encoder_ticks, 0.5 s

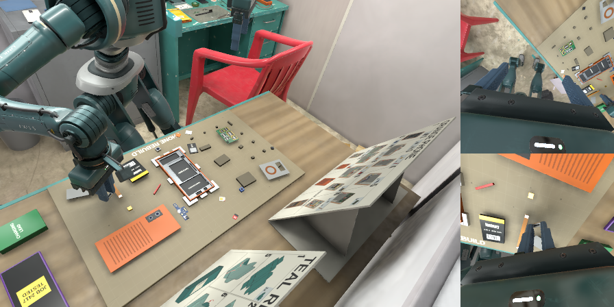R joints -49 56 55 117 71 -101 2, 231 -522 48, -1 1 -100, -6 -100 0, 15. L joints 111 6 -87 83 -70 98 -101, 414 -48 273, 0 0 -100, 0 -100 0, 110. Torso joints 404. Base. Camera 543 -834 614, -9 69 -72, 96 25 12
1494,2687,2677,3381,2861,894,2067,15,3314,2112,1063,2987,1257,3161,899,110,404,0,0,2048

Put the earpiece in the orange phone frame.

1635,2998,2375,3303,2990,1083,2481,0,3315,2112,1063,2987,1257,3162,899,110,404,0,0,2048
